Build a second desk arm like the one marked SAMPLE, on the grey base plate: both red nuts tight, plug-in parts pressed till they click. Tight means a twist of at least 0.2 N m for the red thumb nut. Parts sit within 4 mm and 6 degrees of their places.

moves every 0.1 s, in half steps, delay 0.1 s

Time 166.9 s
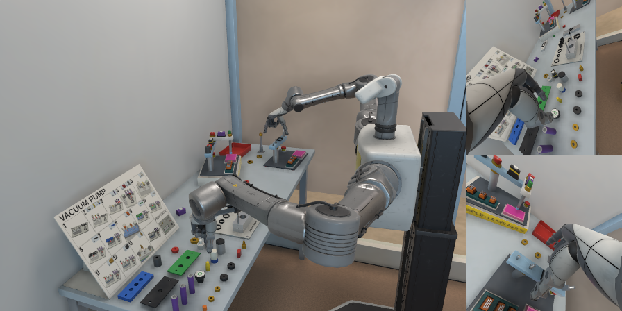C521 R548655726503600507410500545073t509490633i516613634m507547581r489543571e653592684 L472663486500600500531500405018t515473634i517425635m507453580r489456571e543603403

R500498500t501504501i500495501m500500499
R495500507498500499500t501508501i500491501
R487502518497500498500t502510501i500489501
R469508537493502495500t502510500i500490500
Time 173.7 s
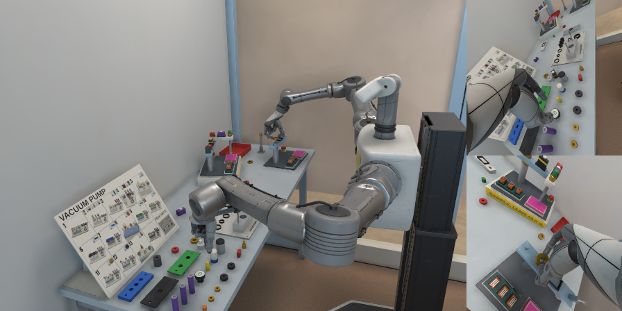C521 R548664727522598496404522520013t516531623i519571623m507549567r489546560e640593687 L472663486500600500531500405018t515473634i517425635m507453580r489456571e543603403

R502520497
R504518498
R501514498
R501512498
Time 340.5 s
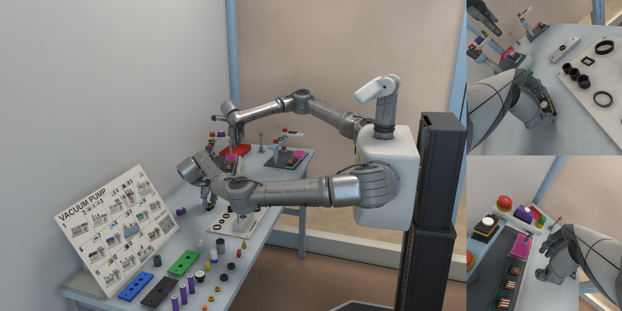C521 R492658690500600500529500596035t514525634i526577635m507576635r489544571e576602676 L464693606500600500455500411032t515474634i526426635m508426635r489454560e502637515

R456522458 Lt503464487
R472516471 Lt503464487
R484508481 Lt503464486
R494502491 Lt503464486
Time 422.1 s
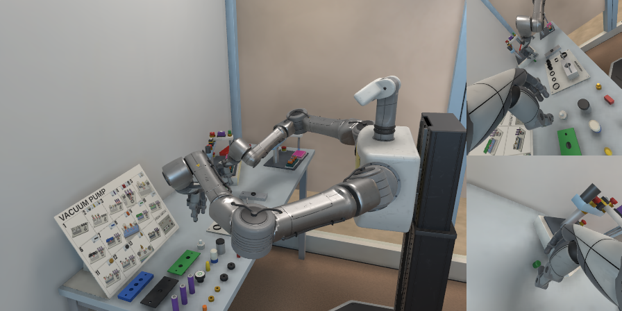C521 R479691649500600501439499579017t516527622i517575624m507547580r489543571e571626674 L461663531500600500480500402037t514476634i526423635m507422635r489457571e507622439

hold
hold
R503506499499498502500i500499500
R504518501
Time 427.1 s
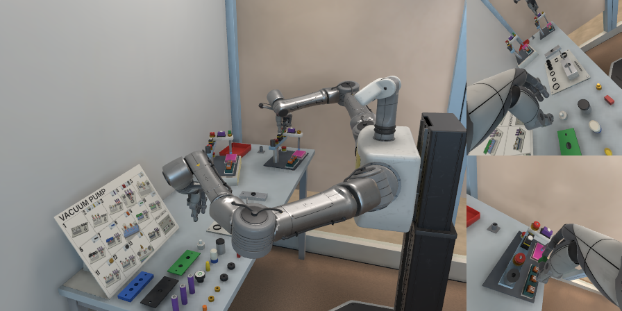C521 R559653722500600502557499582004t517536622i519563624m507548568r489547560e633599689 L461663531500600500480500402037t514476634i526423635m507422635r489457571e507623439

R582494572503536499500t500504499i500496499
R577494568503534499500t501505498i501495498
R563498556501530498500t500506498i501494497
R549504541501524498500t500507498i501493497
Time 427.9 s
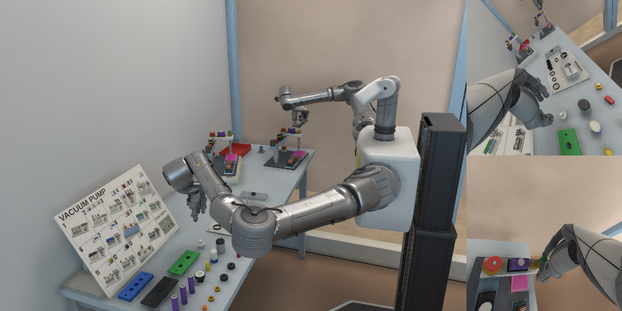C521 R583655744500600502584498555004t517536622i519563624m507548568r489547560e641598688 L461663531500600500480500402037t514476634i526423635m507422635r489457571e507623439

R499500497m500500502r500499503
Rm500499503
R502498497r500499502
R502498497
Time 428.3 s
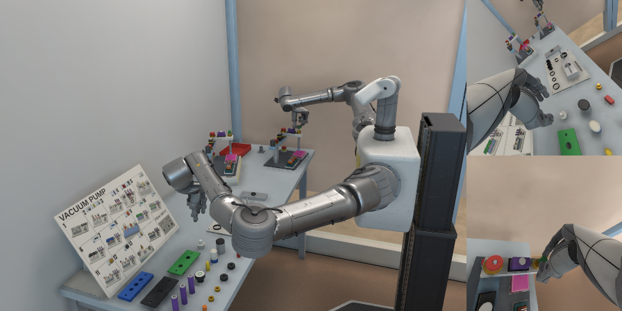C521 R583656744501600502583498555004t517536622i519564624m507548570r489546563e641598688 L461663531500600500480500402037t514476634i526423635m507422635r489457571e507623439

hold
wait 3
R499496494
hold
hold
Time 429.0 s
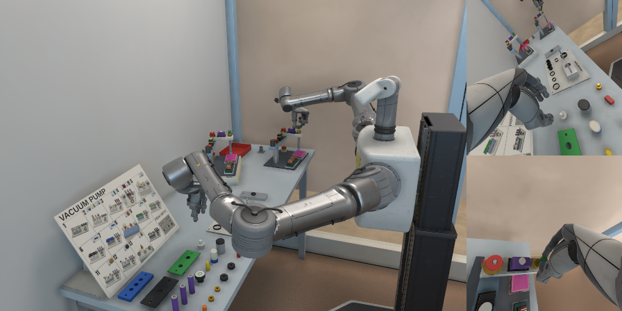C521 R583656744501600502583498555004t517536622i519564624m507547571r489545564e641598688 L461663531500600500480500402037t514476634i526423635m507422635r489457571e507623439

hold
R501498498501500496500
R499500497502500490500
R499504497502502490500
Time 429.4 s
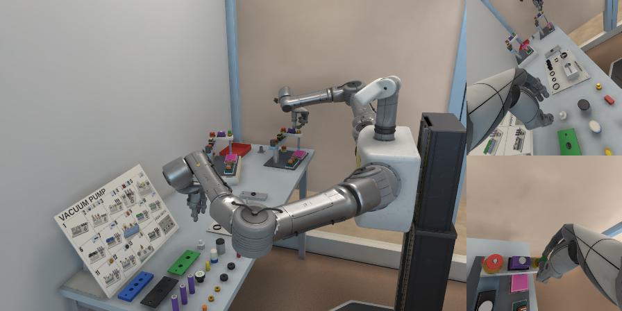C521 R582656744503600503583496555004t517536622i519564624m507547571r489545564e640598689 L461663531500600500480500402037t514476634i526423635m507422635r489457571e507623439

R499506497502500494500
R501508498
R502508497501500498500
R502506497
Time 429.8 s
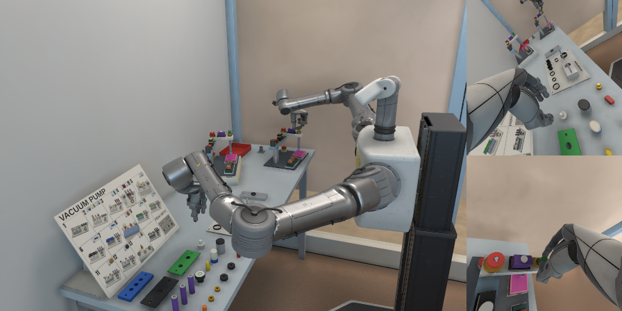C521 R582657744507600504583492555003t517536621i519564624m507547571r489545564e638600689 L461663531500600500480500402037t514476634i526423635m507422635r489457571e507623439

R501504498t500503500i501496498
Rt500504500i501495498r500501499
Rt500505499m500501498r500501498
R501500498t500507498i501494498
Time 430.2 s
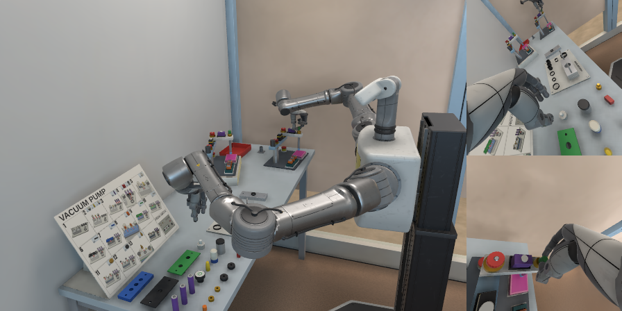C521 R582658744507600504583492555004t517535622i519563623m507547571r489545564e638600689 L461663531500600500480500402037t514476634i526423635m507422635r489457571e507623439

R501494498t501508498m500501498r500501498
R501488498t500508498m500501498
R504486498t500506499
R502484497t500503499i500496498
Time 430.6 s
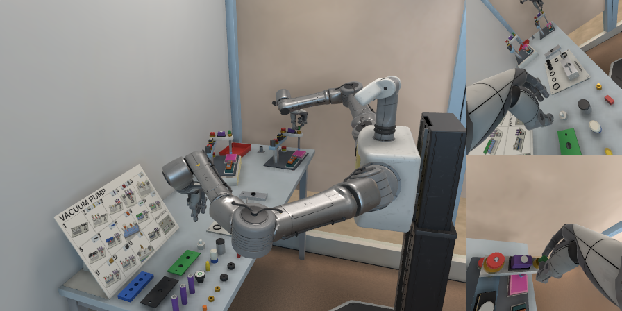C521 R582657744508600504583492555004t517536622i519563624m507549568r489547561e638600689 L461663531500600500480500402037t514476634i526423635m507422635r489457571e507623439

Rt500502500i500497499m500499502r500499501
Rm500499503r500499502
R501496498t500503499
Rm500500502r500499502
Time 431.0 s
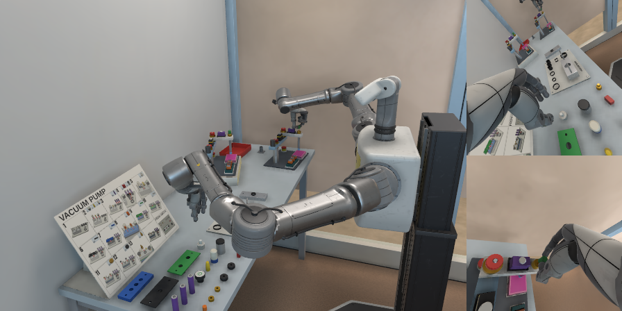C521 R582655744507600504583492555004t517535622i519564624m507548570r489546562e638600689 L461663531500600500480500402037t514476634i526423635m507422635r489457571e507623439

hold
R502498497
hold
hold
R504500498498500503500
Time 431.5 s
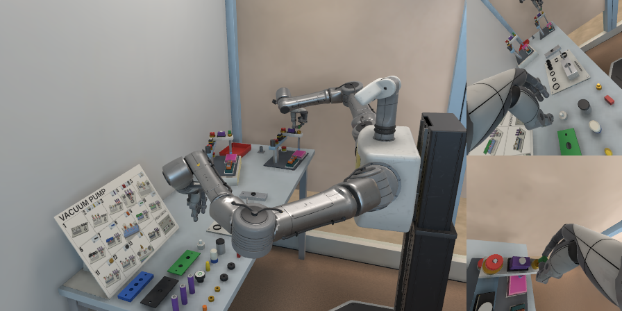C521 R582655744507600504583492555004t517535622i519564624m507548572r489545564e638600689 L461663531500600500480500402037t514476634i526423635m507422635r489457571e507623439

R506502499495500507500
R506504499494500508500
R504504501494500508500
R503506499
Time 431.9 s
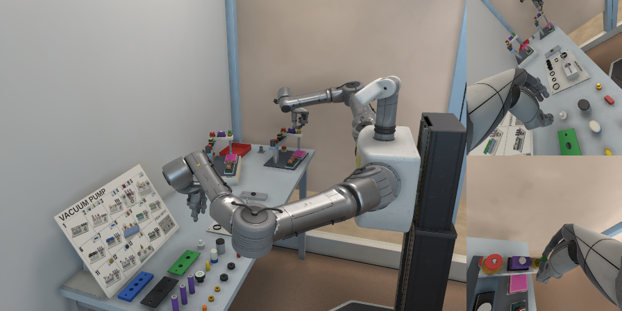C521 R583656744504600501584496555004t517535622i519564624m507548572r489545564e639599689 L461663531500600500480500402037t514476634i526423635m507422635r489457571e507623439

R504506498
R502508497
R501506498
hold
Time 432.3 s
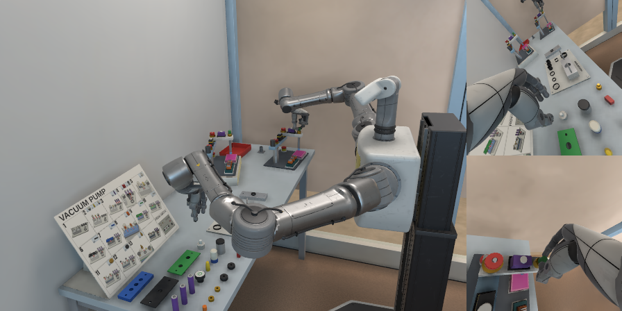C521 R583659744502600500584499555004t517535622i519564624m507548572r489545564e640599689 L461663531500600500480500402037t514476634i526423635m507422635r489457571e507623439

hold
R502498497
hold
Rt500504499i501496498m500499501r500500501
Rt501508497i502492496
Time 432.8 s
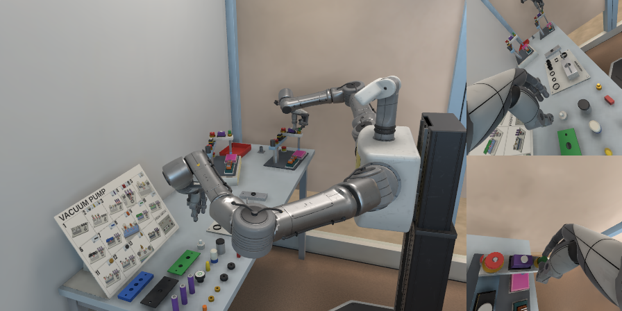C521 R583659744502600500584499555004t517535622i519564624m507548572r489545564e640599689 L461663531500600500480500402037t514476634i526423635m507422635r489457571e507623439

Rt501511496i502489494m500500499r500501499
R501502498t501511497m500501497r500501497
R502506497t501511497
R502508497t501511497i502490496m500501497r500501498
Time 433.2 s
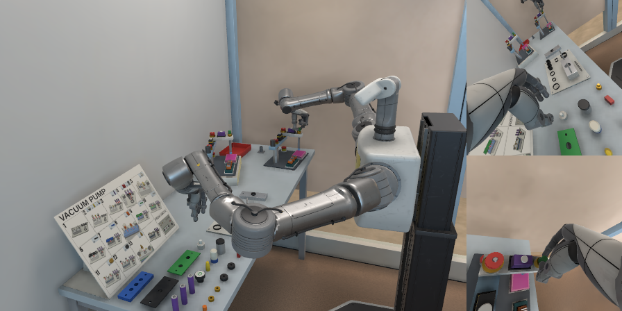C521 R583659744502600500584499555003t517536621i519563623m507548571r489546563e640599689 L461663531500600500480500402037t514476634i526423635m507422635r489457571e507623439

R501510498t501513496i502487495
R501512498t502516495i503485493r500501499
R501514498t502518493i504483491
Rt502521493i504481490
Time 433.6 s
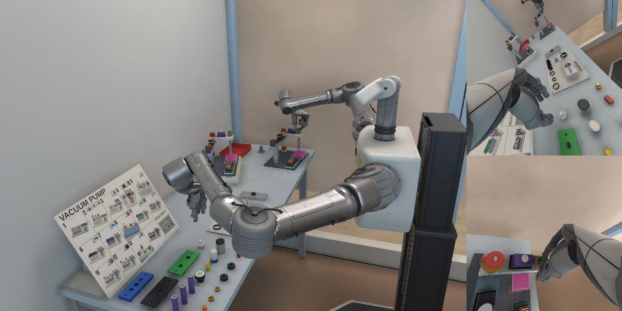C521 R583660744502600500584499555003t517536621i519562623m507549568r489547561e640600689 L461663531500600500480500402037t514476634i526423635m507422635r489457571e507623439

Rt502523491i504479488
R501506498t503524491i505478488
R501500498t502524491
R501496498t502524491
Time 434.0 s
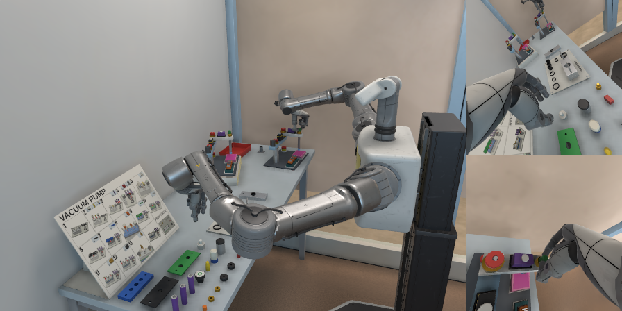C521 R583660744502600500584499555003t518537621i519562622m507549568r489547561e640600689 L461663531500600500480500402037t514476634i526423635m507422635r489457571e507623439

R501494498t503524490
R501492498t503524489
R501490498t502522491i504480489
Rt501517494i503485492m500500499r499500499
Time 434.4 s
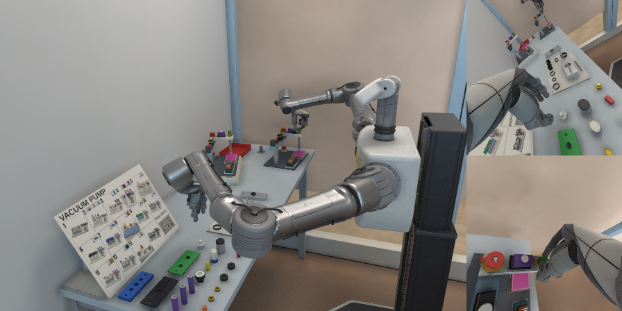C521 R583660744502600500584499555002t517537621i519562623m507549568r489547561e640600689 L461663531500600500480500402037t514476634i526423635m507422635r489457571e507623439

R502494497t501511497i502490496
Rt501510497r500500499
Rt501511496i502490495
Rt501511496
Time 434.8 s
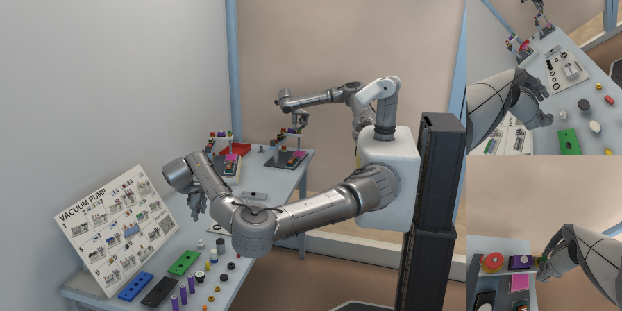C521 R583659744502600500584499555003t517537622i519563624m507549567r489547560e640599689 L461663531500600500480500402037t514476634i526423635m507422635r489457571e507623439

hold
hold
R501500498
R501502498
R502502497
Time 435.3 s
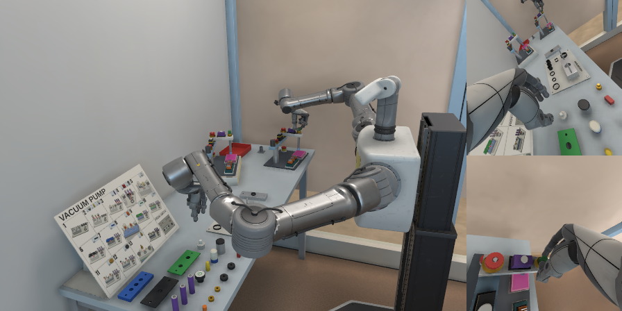C521 R583659744502600500584499555003t517537622i519563624m507549567r489547559e640599689 L461663531500600500480500402037t514476634i526423635m507422635r489457571e507623439

hold
hold
hold
hold
Rt501506498i501493497
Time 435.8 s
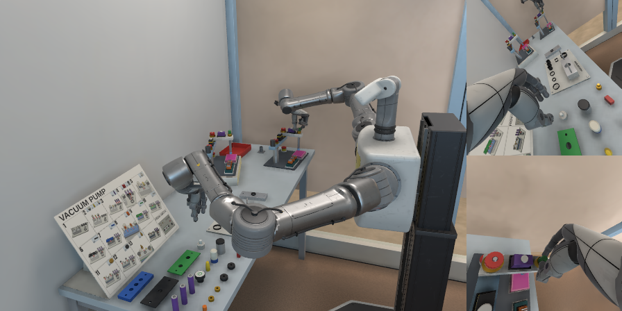C521 R583660744502600500584499555003t517537622i519563624m507549567r489547559e640599689 L461663531500600500480500402037t514476634i526423635m507422635r489457571e507623439

Rt500501500i500499500
Rt500499500i500501500
hold
Ri500501500
